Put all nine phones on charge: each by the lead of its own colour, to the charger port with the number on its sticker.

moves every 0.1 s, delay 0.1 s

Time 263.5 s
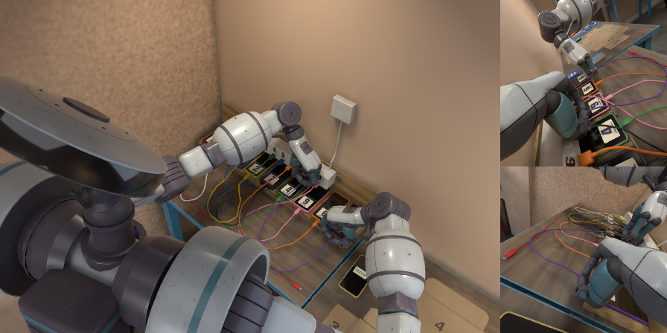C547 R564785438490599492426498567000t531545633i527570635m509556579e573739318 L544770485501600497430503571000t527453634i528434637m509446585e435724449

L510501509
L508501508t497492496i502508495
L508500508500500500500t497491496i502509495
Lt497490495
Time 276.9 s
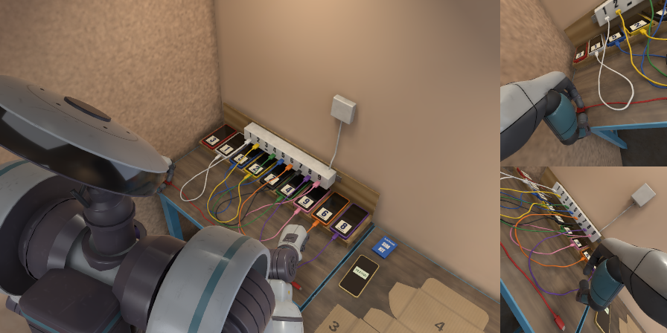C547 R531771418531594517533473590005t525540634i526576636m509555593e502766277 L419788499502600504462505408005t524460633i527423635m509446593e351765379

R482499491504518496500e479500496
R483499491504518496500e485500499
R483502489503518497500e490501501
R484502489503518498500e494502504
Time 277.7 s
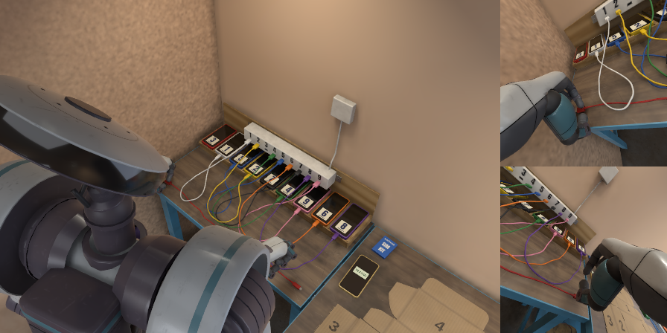C547 R519773407537592510572465560005t525540634i526576636m509555593e489766275 L419788500502600504462505408005t524460633i527423635m509446593e351765379

R511526486497500518500
R513524488497497518500e506495487
R511518492498496515500e504496490
R507514493498497512500
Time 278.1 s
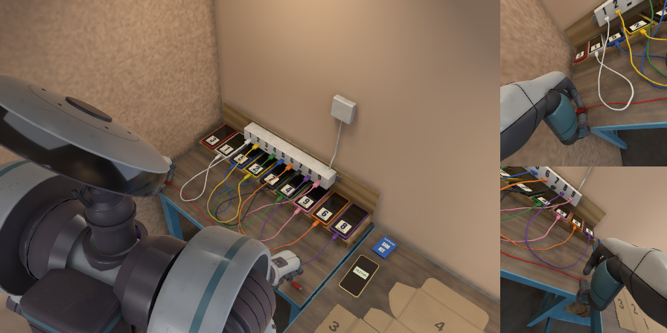C547 R523784402513599506578486561005t525540634i526576636m509555593e494764270 L420788499502600504462505408005t524460633i527423635m509446593e351765379

R504508496
R502502499500500502500
hold
hold
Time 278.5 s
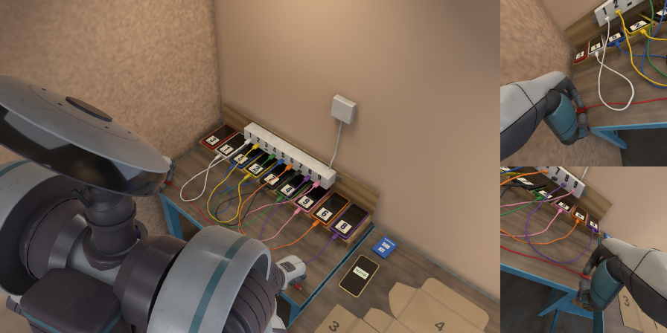C547 R524787400505600504578493563005t525540634i526576636m509555593e496763268 L419788500502600504462505408005t524460633i527423635m509446593e351765379

hold
R509506504500497500500 L504506507500503500500
R517512507500495500500 L507512514500506500500
R520515509500494500500 L508515516500506500500
R517514507500495500500 L507514514500505500500
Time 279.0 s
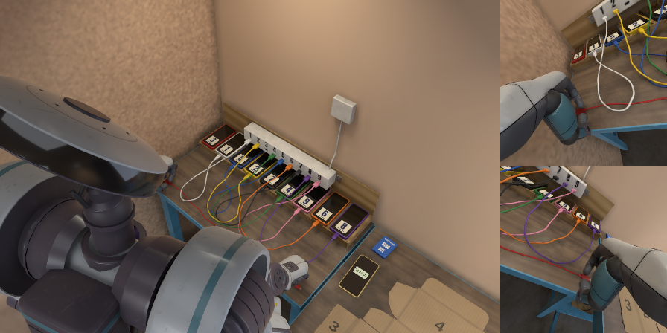C547 R527789402505600504575493565005t525540634i526576636m509555593e500763268 L421790502503600504458505409005t524460633i527423635m509446593e351764382

R510512504 L504512508e504500504
R504510501 L500510502e503501498
R500506499 L499506499501501499500e501501496
Rt499500500
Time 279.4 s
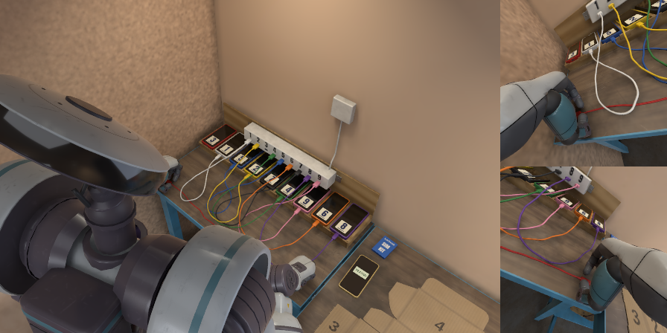C547 R532794404505600504572493569005t525540634i526576636m509555593e505762268 L423796506503600504454505411005t524460633i527423635m509446593e352764385

Rt499499500 L500501500500500500500
hold
R500502500t499498500i500501500
Lt500499499i500502499m500500498
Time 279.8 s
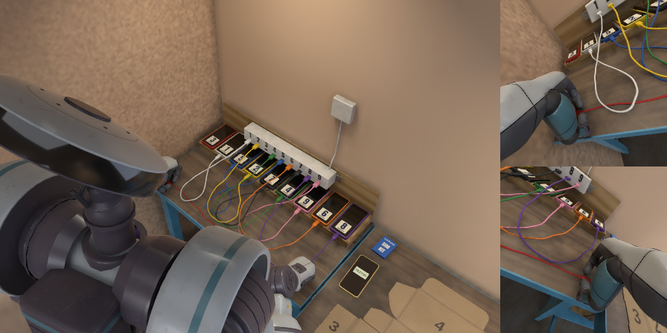C547 R532795404505600505572493569004t525541633i526576635m509555593e504762268 L423796506503600504454505411004t524460633i527423635m509446593e352764385

Rt499498501 Lt501496499i501504499m500501496
Rt499498501 Lt501495498i501505498
Rt499500501i500499501 Lt500501501i500500501m500500502
R500502500t500504501i501496501 L500501500t499499502i499501502
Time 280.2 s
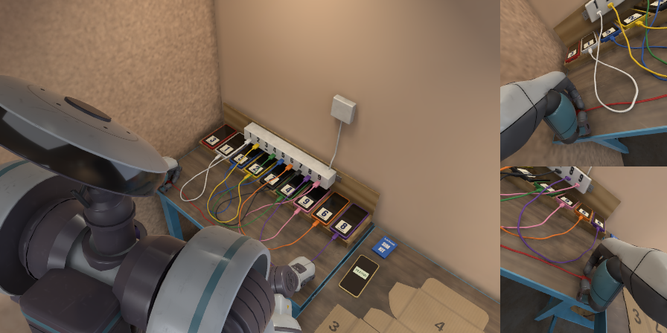C547 R532795404505600505572493569004t524541632i527576635m509555593e504762268 L423796506503600504454505411000t525456631i527427633m509446590e352764384

Lt499498502i500503502
R500503500t500504500i500495500
Rt500503500i500495500 Lt500496500i501505500
Rt500502499i500497499 Lt500496500i500505500
